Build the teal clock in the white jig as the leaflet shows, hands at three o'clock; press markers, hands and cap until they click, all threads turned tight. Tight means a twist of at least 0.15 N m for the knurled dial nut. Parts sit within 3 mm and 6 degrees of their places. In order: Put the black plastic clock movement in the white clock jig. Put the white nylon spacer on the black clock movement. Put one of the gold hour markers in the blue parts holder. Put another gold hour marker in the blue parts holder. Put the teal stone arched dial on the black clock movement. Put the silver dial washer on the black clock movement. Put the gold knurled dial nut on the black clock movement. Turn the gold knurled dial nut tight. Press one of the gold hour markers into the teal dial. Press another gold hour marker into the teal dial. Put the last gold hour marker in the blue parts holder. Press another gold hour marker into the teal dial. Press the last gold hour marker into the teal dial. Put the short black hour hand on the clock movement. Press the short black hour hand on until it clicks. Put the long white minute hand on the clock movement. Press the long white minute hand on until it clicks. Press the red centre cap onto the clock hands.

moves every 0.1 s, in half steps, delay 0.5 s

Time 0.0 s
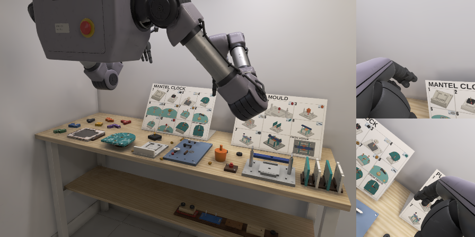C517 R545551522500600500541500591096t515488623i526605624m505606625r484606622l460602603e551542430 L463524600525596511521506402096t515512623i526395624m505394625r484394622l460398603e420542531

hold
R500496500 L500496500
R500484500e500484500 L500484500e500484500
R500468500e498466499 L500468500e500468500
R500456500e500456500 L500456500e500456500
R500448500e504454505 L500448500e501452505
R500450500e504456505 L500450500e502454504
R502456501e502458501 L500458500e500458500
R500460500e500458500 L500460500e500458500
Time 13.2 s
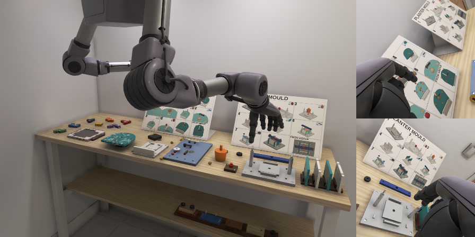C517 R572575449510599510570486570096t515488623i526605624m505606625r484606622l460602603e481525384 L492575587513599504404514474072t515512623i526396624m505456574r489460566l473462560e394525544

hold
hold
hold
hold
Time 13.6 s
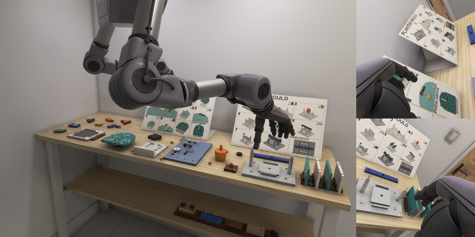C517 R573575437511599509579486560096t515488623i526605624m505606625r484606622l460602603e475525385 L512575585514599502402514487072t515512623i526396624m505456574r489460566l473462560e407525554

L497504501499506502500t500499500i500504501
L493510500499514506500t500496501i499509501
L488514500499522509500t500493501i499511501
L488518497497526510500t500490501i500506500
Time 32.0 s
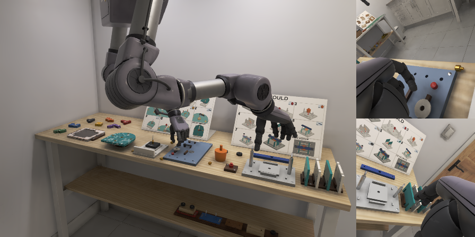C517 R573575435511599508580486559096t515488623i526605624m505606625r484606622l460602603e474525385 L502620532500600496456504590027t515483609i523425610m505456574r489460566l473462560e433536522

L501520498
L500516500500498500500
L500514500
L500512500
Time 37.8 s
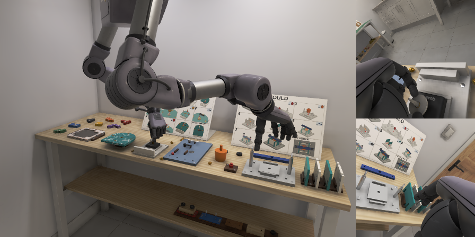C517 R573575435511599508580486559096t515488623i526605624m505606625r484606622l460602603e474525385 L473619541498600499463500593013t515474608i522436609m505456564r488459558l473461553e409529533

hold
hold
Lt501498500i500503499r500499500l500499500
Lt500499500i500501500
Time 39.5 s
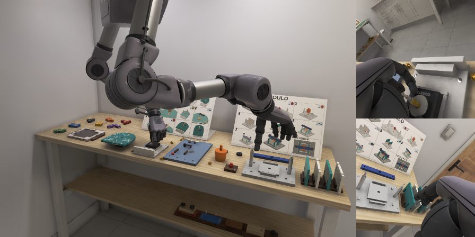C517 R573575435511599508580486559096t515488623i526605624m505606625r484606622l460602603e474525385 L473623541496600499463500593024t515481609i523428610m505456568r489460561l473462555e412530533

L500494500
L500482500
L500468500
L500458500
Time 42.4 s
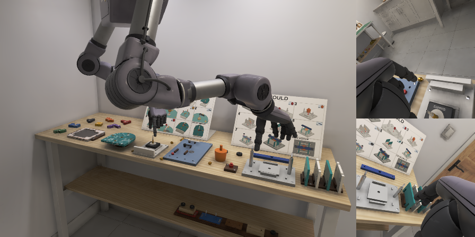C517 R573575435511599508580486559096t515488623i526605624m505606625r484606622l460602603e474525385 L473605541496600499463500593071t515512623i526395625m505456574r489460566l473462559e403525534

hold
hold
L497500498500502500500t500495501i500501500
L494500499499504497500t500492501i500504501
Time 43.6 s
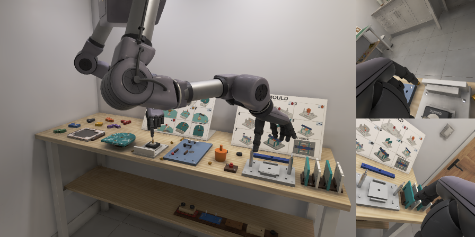C517 R571575433511599508580486558096t515488623i526605624m505606625r484606622l460602603e472525383 L470605539500600498468502595051t515497624i525406626m505456574r489460566l473462559e399523534

L474512493498512492500t500492500i499511500
L475510494498512492500t500493500i499511500
L474510496498512492500t500501500i500503500
L474512496498512492500t500495499i499507499m500500498r500500498l500500499
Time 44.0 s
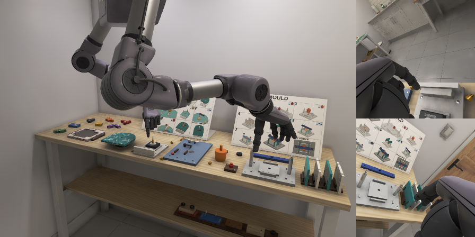C517 R571575433511599508580486558096t515488623i526605624m505606625r484606622l460602603e472525383 L466606538504600497474504597034t515485624i524418626m505456574r489460566l473462559e396521535

L475512494499512490500t500499500i500502500m500500501r500500501l500500501
L475512494499512490500t500501500i500501500m500500501r500500501
L474512493498512492500t501497499i500504499m500500499r500499500l500500499
L475512494498512492500t500499500i500501500m500500499r500499500l500501500
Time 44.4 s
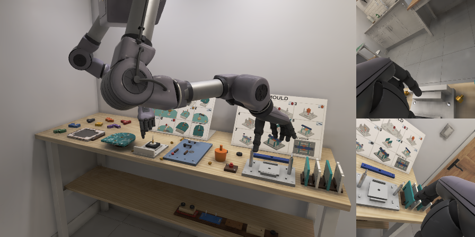C517 R571575433511599508580486558096t515488623i526605624m505606625r484606622l460602603e472525383 L461609537510599495483507598017t515476624i522431626m505456574r489460566l473462559e393519537

L477514496498510492500i500501500r500500499l500501500
L479520497497510493500t500496499i500504499m500500499r500500499l500500499
L483522497499508495500t500500501i500499500m500500501r500501500l500499500
L489524496499506495500
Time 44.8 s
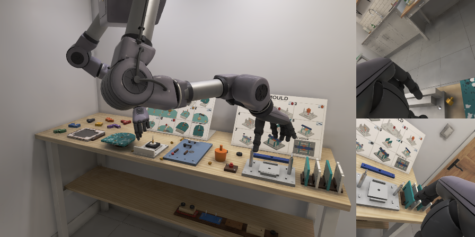C517 R571575433511599508580486558096t515488623i526605624m505606625r484606622l460602603e472525383 L455612536516598493493509599015t515475624i522434626m505457575r489460566l473462560e391517538

L490522497499504497500l500500501
L494520499499504497500
L494514499t500499499
L494512499
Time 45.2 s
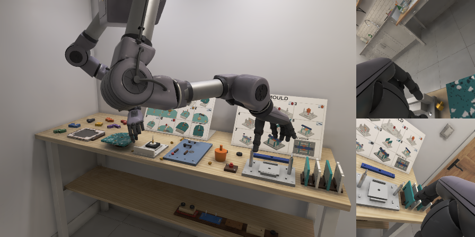C517 R571575433511599508580486558096t515488623i526605624m505606625r484606622l460602603e472525383 L451615535521597490501511599010t515472624i522437625m505456573r489460565l473463559e391517538

L497506501500502500500
hold
hold
hold
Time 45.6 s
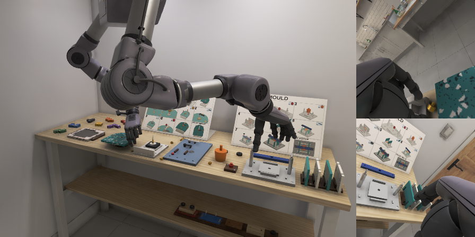C517 R571575433511599508580486558096t515488623i526605624m505606625r484606622l460602603e472525383 L449620534523597488504511599013t515474625i522435625m505457574r489460566l473462559e393518537

L501510494500498500500
L503520490
L503520490500498500500
L500516496
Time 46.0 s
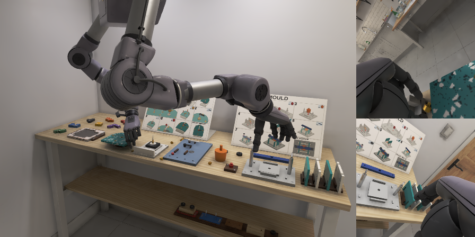C517 R571575433511599508580486558096t515488623i526605624m505606625r484606622l460602603e472525383 L448621534523597488505511599012t515472624i522435625m505457574r489460566l473462559e393518537

L499516497
L501514498
L502508501
L500506500t500501501
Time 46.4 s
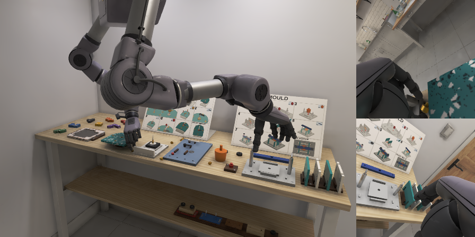C517 R571575433511599508580486558096t515488623i526605624m505606625r484606622l460602603e472525383 L449624532523596488504511599012t515472624i522435625m505457574r489460566l473462559e395520535

Lt500499501i499504500
Lt500499501
Lt500498501
Lt501497500i500504500
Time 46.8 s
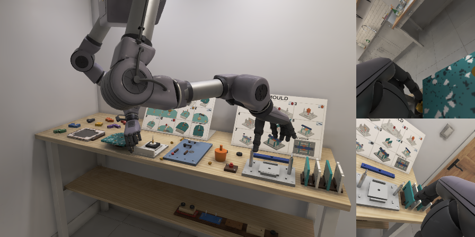C517 R571575433511599508580486558096t515488623i526605624m505606625r484606622l460602603e472525383 L449626532523597489504511599011t515471623i522435625m505457574r489460566l473462559e397521535

Lt501497500i500504500
Lt501496500i500504500
Li500504500
Lt501500500i500501500
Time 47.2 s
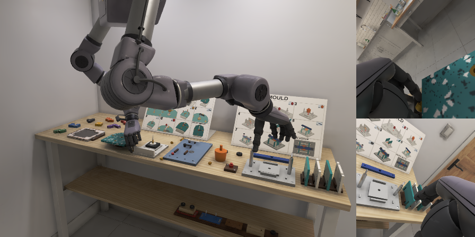C517 R571575433511599508580486558096t515488623i526605624m505606625r484606622l460602603e472525383 L449626533523597489504510599007t514469624i522438625m505457574r489460566l473462559e397521535

Lt501496499i500504498m500500499r500500499l500500499
Lt501495499i499505498m500500497r500500497l500500497
Lt501494498
Lm500500497r500500497
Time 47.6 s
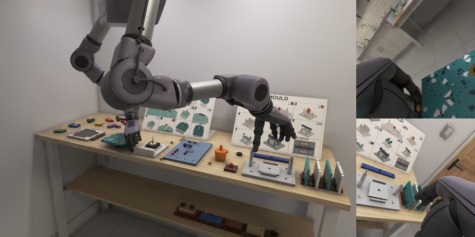C517 R571575433511599508580486558096t515488623i526605624m505606625r484606622l460602603e472525383 L449626533523597489504510599004t514468624i521442626m505457574r489460566l473462559e397521535

Lt502495499m500500497r500500497l500500498
Lm500500497
L500502496m500500497r500499498l500499498
L500494496i500503499m500500497
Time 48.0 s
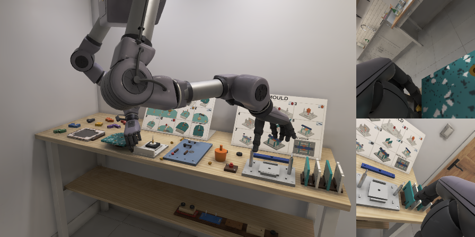C517 R571575433511599508580486558096t515488623i526605624m505606625r484606622l460602603e472525383 L449626533523597489504510599002t514467624i521444625m505456572r489460563l473462557e397521535

L501484498
L501468505r500499499l500499499
L502458515t500499500m500500501r500499500
L504454540l500500501
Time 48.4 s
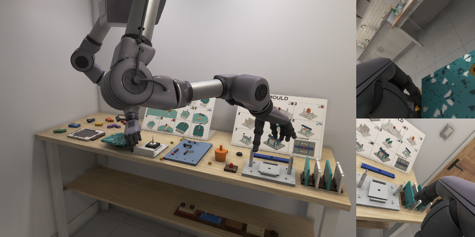C517 R571575433511599508580486558096t515488623i526605624m505606625r484606622l460602603e472525383 L449626533523597489504510599001t514466624i521444625m505456568r489460560l473462555e397521535

L506456567t499503501i500496501m500500508r500501507l500502506
L510464585501502498500t499499501i500500502
L512474593t500498501r500501505
L513490594498502499500t500496500i500503500
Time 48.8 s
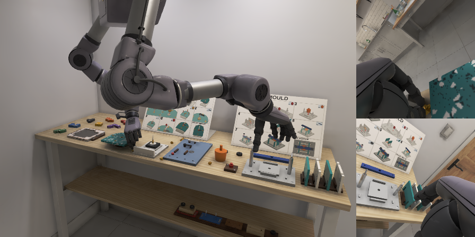C517 R571575433511599508580486558096t515488623i526605624m505606625r484606622l460602603e472525383 L449619535523597489504511599000t516463623i521447624m505456567r488458560l473461554e393518537

L512506593498502499500t500495500i499505499
L512522584t500495500
L506520548t501497499i500504499m500500499r500500499l500500499
L502508513t501494498i500507498m500500497r500500497l500500498
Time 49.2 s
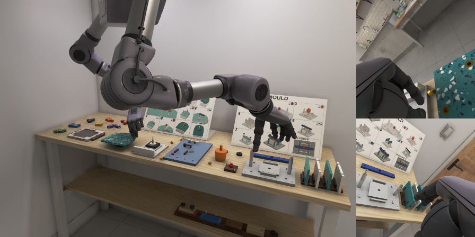C517 R571575433511599508580486558096t515488623i526605624m505606625r484606622l460602603e472525383 L451612551524597489505510599000t515463624i521445626m505457574r489460566l473463559e391512556

L498502499t501496498i500506498l500500497
Lm500500497r500500497
Lm500500497r500500497l500499498
Lm500500497r500499498
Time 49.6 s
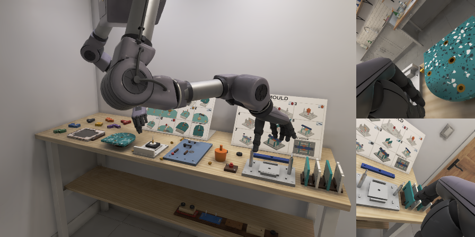C517 R571575433512599508580486558096t515488623i526605624m505606625r484606622l460602603e472525383 L454615567524596488506511599000t515459625i521448626m505456574r489460566l473463560e399514567

L499496495t501496499i500503499
L496486484498502499500t500501500i500497500m500500501r500500501l500500501
L492480467499504497500t500509500i501489501m500500504r500501504l500501503
L485484447499506497500t500512500i501486500m500500506r500501505l500501504
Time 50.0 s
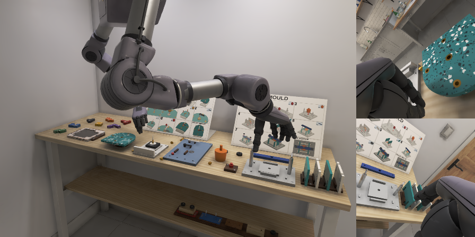C517 R571575433511599508580486558096t515488623i526605624m505606625r484606622l460602603e472525383 L453615567524596488506511599000t515460624i521450625m505456570r489460562l473463556e399514567

L482492429498508496500m500500504
L481496416497510493500
L482498414497512493500
L481504419499510495500
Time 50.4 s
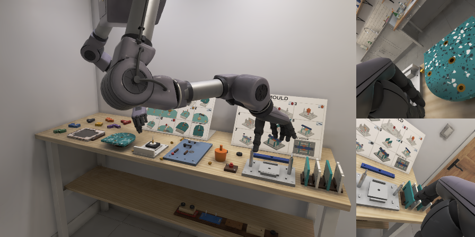C517 R571575433511599508580486558096t515488623i526605624m505606625r484606622l460602603e472525383 L453613563525596487507511599000t515462624i521447625m505456570r489459562l473462557e396512566

L485510432499508495500
L488512451498506496500
L492510470498504499500
L497506486
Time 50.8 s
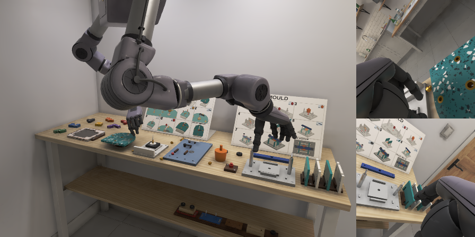C517 R571575433511599508580486558096t515488623i526605624m505606625r484606622l460602603e472525383 L449611546527595484515512598011t515472624i522436625m505456574r489460566l473463560e390512554

hold
hold
hold
hold
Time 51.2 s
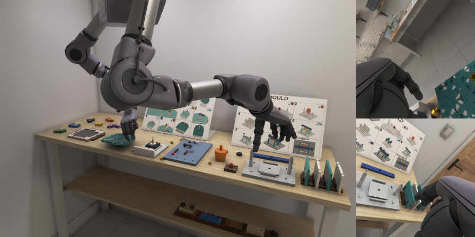C517 R571575433511599508580486558096t515488623i526605624m505606625r484606622l460602603e472525383 L446613535529594482520513597011t515472624i522435625m505456574r489460566l473463560e389514543

L504514500
L508526498
L508526495
L505520496500502500500
L504518498
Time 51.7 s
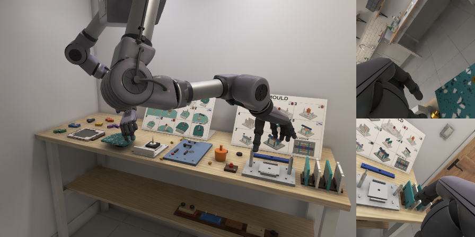C517 R571575433511599508580486558096t515488623i526605624m505606625r484606622l460602603e472525383 L446614534529594482520513597011t515472624i522435625m505456574r489460566l473463560e389514542

L507516497
L506516494
L505518496
L507518497
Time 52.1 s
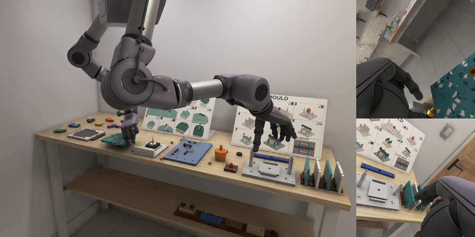C517 R571575433511599508580486558096t515488623i526605624m505606625r484606622l460602603e472525383 L447619534529594481521513597011t515472624i522435625m505456574r489460566l473463560e393518540

L507516497
L505516496
L504516498
L503510499
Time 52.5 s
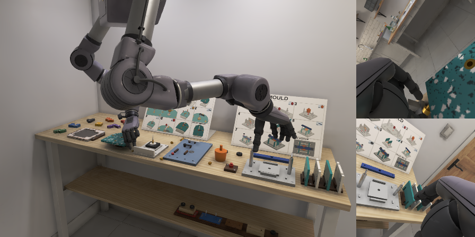C517 R571575433511599508580486558096t515488623i526605624m505606625r484606622l460602603e472525383 L448623533529594481521513597011t515472624i522435625m505456574r489460566l473463560e396521538

hold
Lt501501501
Lt502502501
L502504497
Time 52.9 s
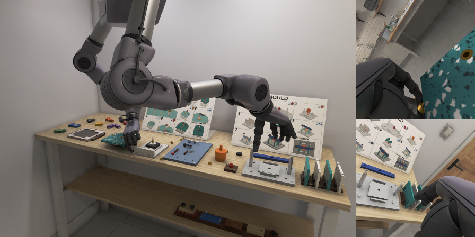C517 R571575433511599508580486558096t515488623i526605624m505606625r484606622l460602603e472525383 L450626532529594481521513597010t514471624i522435625m505456574r489460566l473463560e399523537

L503504495
L504504493t502503501
hold
Lt501500500i500501500
Lt500496500i500504500
hold
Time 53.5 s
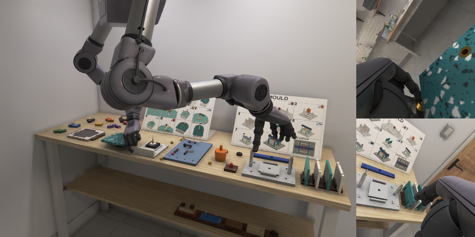C517 R571575433511599508580486558096t515488623i526605624m505606625r484606622l460602603e472525383 L450626532529594482521512597010t515471624i522435625m505456574r489460566l473463560e399523536

Lt500496500i500505500
L500506496t500496500i499505500
Lt500496500i499505500
Lt501495500i500501500
Lt502497499i500503499
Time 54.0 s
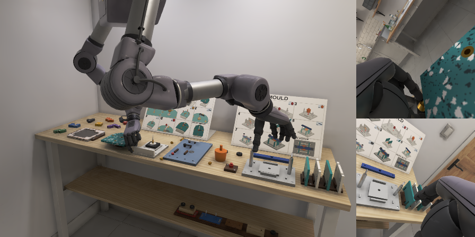C517 R571575433511599508580486558096t515488623i526605624m505606625r484606622l460602603e472525383 L450626532529594482521512597008t515470624i522437626m505456574r489460566l473463560e399523536

Lt502493498i500507497m500500498r500500498l500500498
Lt502492497m500500497r500500497l500500497
Li499507498m500500497
Lt502492498m500500497r500500497l500500497
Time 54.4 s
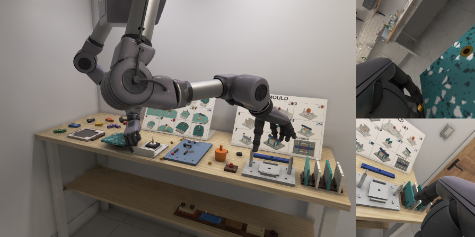C517 R571575433511599508580486558096t515488623i526605624m505606625r484606622l460602603e472525383 L450626532529594482521512597005t514468625i521442626m505456574r489460566l473463560e399523536

Lm500500497r500500497
Lm500500497l500500498
Lm500500497r500500497l500500498
L501504494
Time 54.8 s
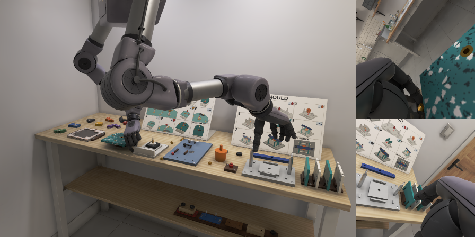C517 R571575433511599508580486558096t515488623i526605624m505606625r484606622l460602603e472525383 L450626532529594482521512597003t514468624i521444625m505456571r489460563l473463557e399523536

L499496497m500500497r500499498l500499498
L496484500
L490466505i500504499m500499498r500499499l500499499
L486450512t501496499i500502499m500499500r500499500l500499500
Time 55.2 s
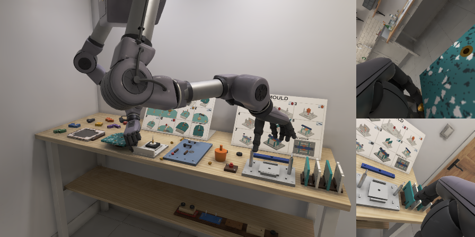C517 R571575433511599508580486558096t515488623i526605624m505606625r484606622l460602603e472525383 L450626532529594482521512597003t514468624i521444625m505456568r489460560l473463555e399523536

L484442527500496500500i500503499m500500502r500500501l500499501
L491442546500490500500i500502499
L504460570498484499500t500499500r500500502l500500501
L518478590498480499500t500501501i500499501m500501508r500501507l500501506
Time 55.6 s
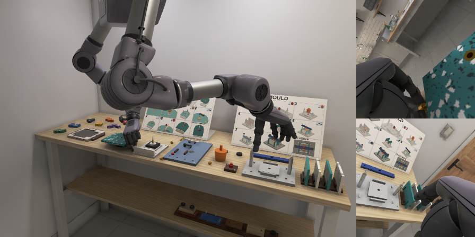C517 R571575433511599508580486558096t515488623i526605624m505606625r484606622l460602603e472525383 L449623532529594482521513597002t515466624i521444625m505456565r488459558l473462553e396521537

L523494602499478497500t500499501i500500501
L523506602499476497500i500501501m500500506
L521526594500478500500t500497501i500503501
L519544584500480500500t500496500i500503500
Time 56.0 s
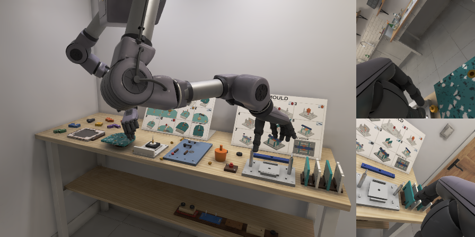C517 R571575433511599508580486558096t515488623i526605624m505606625r484606622l460602603e472525383 L447611542530594483514513598000t515463623i521447624m505456567r488459559l473461554e388511551

L516546559501486498500t500496500
L505526526t500498499i500504499
L500508504502498501500t500494498i499508498m500500498r500500498l500500498
Lt500493498i499509497m500500497r500500497
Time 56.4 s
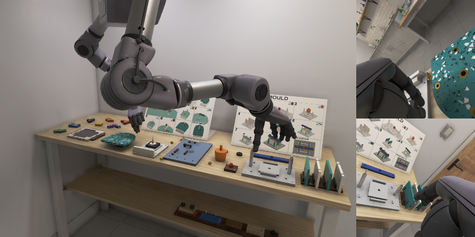C517 R571575433511599508580486558096t515488623i526605624m505606625r484606622l460602603e472525383 L452613563533594488498513599000t515462624i521447626m505457574r489460566l473462559e394509568

Lt501496499i500505498m500500497l500500497
L499498497m500500497r500500498
L498486485499504497500t501500499i500499500m500500499l500500499
L496474467499508495500t501506500i501489502m500500502r500500502l500500502
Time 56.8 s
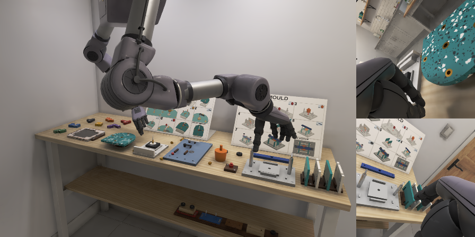C517 R571575433511599508580486558096t515488623i526605624m505606625r484606622l460602603e472525383 L454619571534594491491513599000t515460624i521450626m505457574r489460566l473462559e400513569

L494470445496514491500t501509500i502481503m500500504r500500503l500500503
L490472424496520488500t500509500i501485501r500500503
L487480408495524485500t500506500i501489499r500500502
L486490403493526484500
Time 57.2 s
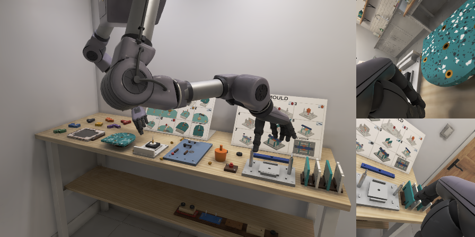C517 R571575433511599508580486558096t515488623i526605624m505606625r484606622l460602603e472525383 L454618570534593490492513599000t514462625i520452625m505457570r489460562l473462556e398512569

L488494404493526484500
L490494412495522485500
L492494432497518489500
L494496452497514493500
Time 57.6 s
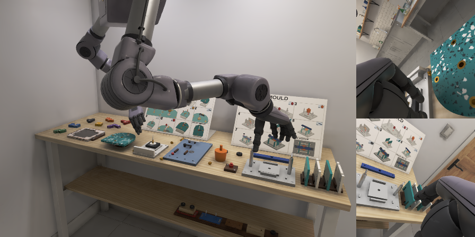C517 R571575433511599508580486558096t515488623i526605624m505606625r484606622l460602603e472525383 L452612555540590483507515599009t515471624i522438627m505457574r489460566l473462559e392509563

L498498476
hold
hold
hold
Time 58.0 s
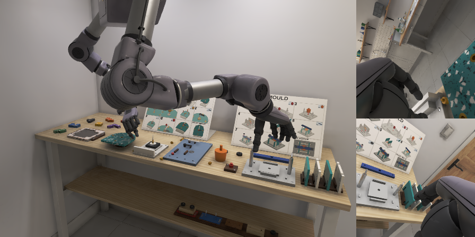C517 R571575433511599508580486558096t515488623i526605624m505606625r484606622l460602603e472525383 L450610536546585473525517595011t515471624i522435626m505457574r489460566l473462559e388512550

L500516500
L500532500
L501540498
L500540500
L499540502
